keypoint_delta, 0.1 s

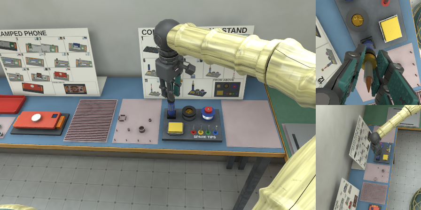R 2 603 602, -1 100 0, -67 -1 -74, 20. Camera 755, -5 74 67, 100 7 0

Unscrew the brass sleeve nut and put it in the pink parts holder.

R500498500477501488521501509
